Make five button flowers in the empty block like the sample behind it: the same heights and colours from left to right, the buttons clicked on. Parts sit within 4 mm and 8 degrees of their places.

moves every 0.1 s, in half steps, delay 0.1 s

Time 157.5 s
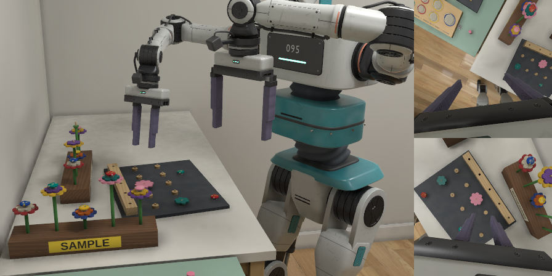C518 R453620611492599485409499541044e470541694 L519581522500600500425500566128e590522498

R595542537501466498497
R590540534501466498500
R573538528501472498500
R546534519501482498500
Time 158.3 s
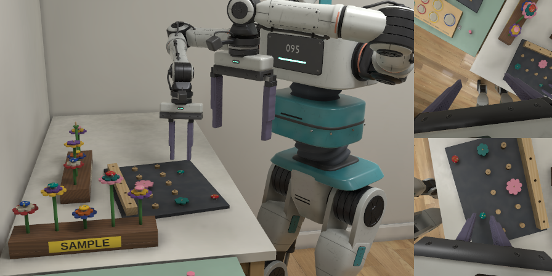C518 R480634622499599485400500508041e476548704 L519581522500600500425500566128e590522498

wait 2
R500514500
R500528500e493500490
R500538500e490500489
R500542500
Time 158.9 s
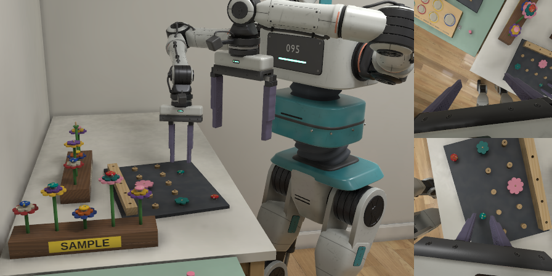C518 R480636622499599485400500508041e475548703 L519581522500600500425500566128e590522498

R498536499
R500526500
R500514500
hold
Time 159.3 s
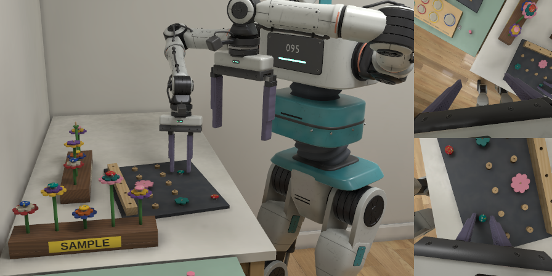C518 R480644621499599485400500508041e473549701 L519581522500600500425500566128e590522498

hold
R500500500500500500472
hold
hold
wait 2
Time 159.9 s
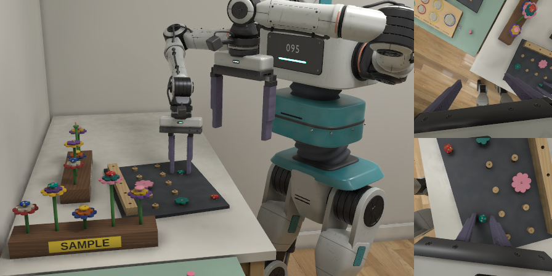C518 R480645622499599485400500508040e473549701 L519581522500600500425500566128e590522498

hold
hold
hold
R500482500
R496462498500502500500
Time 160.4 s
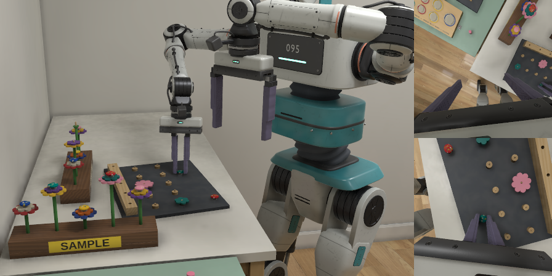C518 R480645622499599485400500508022e473549701 L519581522500600500425500566128e590522498

R478446490500510500500
R456436480500520500500
R435432473500528500500
R424432468500532500500
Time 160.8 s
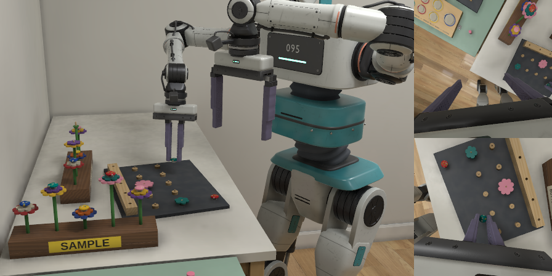C518 R473632619497599484402500518022e474547702 L519581522500600500425500566128e590522498

R421434466500534500500e484472468
R420436468500534500500
R420436468500534500500
R418440467500532500500
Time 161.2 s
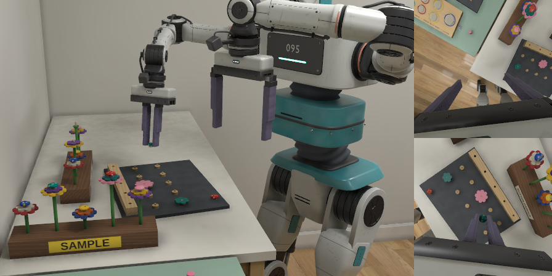C518 R456618612494599486410501543022e471541696 L519581522500600500425500566128e590522498

R416444468499530502500
R411446469499528502500
R408450470501526503500e485474445
R408456471502524501500e486476439
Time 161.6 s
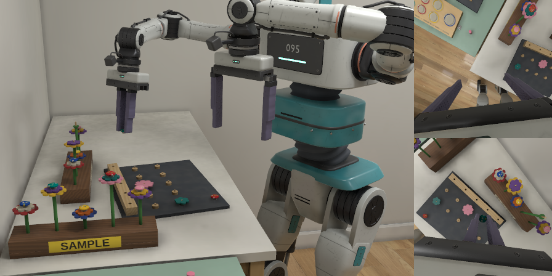C518 R437605605491599487421501562022e467537686 L519581523500600500425500566128e590522498

R405460472499522502500e486484434
R402466473499518502500e490484430
R403474476501514503500
R411484478501510503500
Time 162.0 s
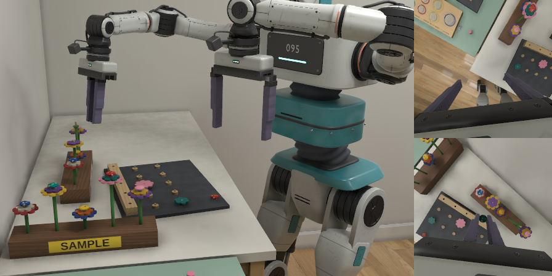C518 R419598599490599489431501572022e464533671 L519581523500600500425500566128e590522498

R437502485498506504500
R463516494498504504500
R483516499501502503500
R494508499
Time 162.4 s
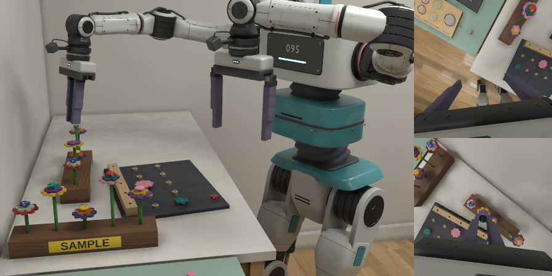C518 R405598596488599489435501576022e463534659 L519581523500600500425500566128e590522498

hold
hold
hold
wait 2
R500518500
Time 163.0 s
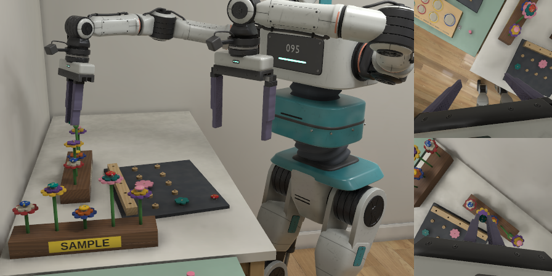C518 R404598596488599490435500576022e463534658 L519581522500600500425500566128e590522498

R500536500
R499548502
R500548500
R502538501
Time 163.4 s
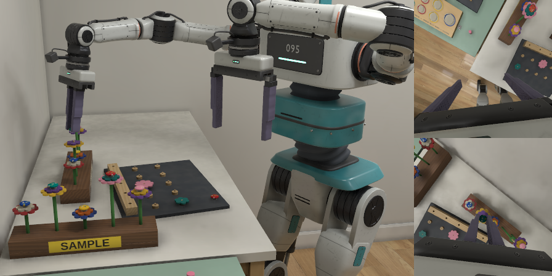C518 R404605596488599490435500576022e463537658 L519581522500600500425500566128e590522498

R500526500
R500520500
R498518499
R498524499
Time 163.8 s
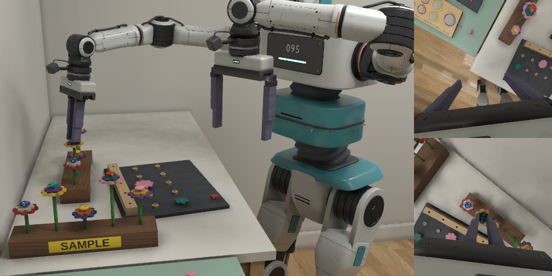C518 R404611595488599490435500576022e462540658 L519581522500600500425500566128e590522498

R499530502
R501530503
hold
R501520507
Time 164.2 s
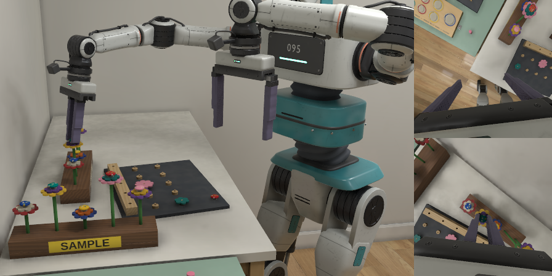C518 R404611595487598489435500576022e462541658 L520581523500600500425500566128e590522498

R501510507e501496498
R502500505e503488499
R502494505e501490498
R501492503e502494501
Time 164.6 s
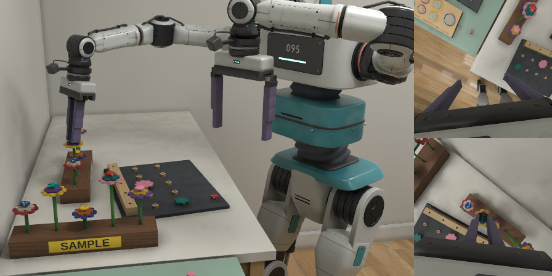C518 R404611595488599489435500576022e462539658 L519581522500600500425500566128e590522498

R499492502e502496501
hold
hold
hold
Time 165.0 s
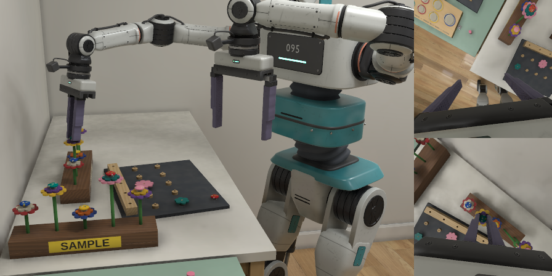C518 R404610596488599489435500576022e463539659 L519581522500600500425500566128e590522498

R499506502
R499510502500500500513
hold
R500502500
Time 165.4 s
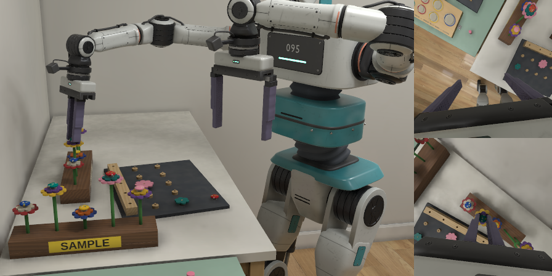C518 R404611596488599489435501576022e462539659 L519581522500600500425500566128e590522498

R500500500502500501500
R501496498
R501482498
R506468501
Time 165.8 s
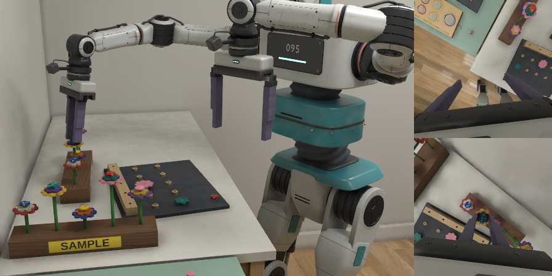C518 R404610596488599490435500576035e462539659 L519581522500600500425500566128e590522498

R536470503
R569484507500500500505
R594506510
R603524509497500501511
